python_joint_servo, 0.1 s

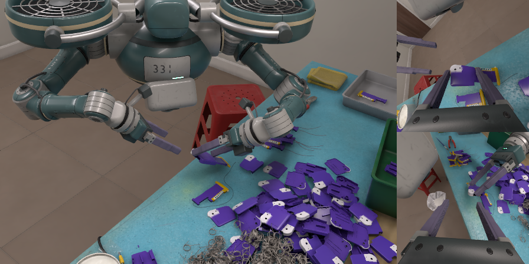R joints 63 40 -59 106 -70 76 -51, 279 -9 126, -25 70 -67, 94 34 0, 68. L joints 55 41 -50 89 -68 97 -117, 287 89 88, -40 -63 -67, -43 77 -47, 64. Torso joints 427. Camera 1113 -92 779, -79 15 -59, 15 99 5
right.servo_j([1.103, 0.695, -1.030, 1.850, -1.214, 1.332, -0.885])
right.gripper.move(0.068)
left.servo_j([0.965, 0.716, -0.878, 1.553, -1.185, 1.684, -2.036])
left.gripper.move(0.064)
torso.move(0.427)

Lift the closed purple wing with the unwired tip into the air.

right.servo_j([1.137, 0.566, -1.064, 1.713, -1.255, 1.330, -0.896])
left.servo_j([0.927, 0.754, -0.860, 1.584, -1.165, 1.704, -2.144])
left.gripper.move(0.054)
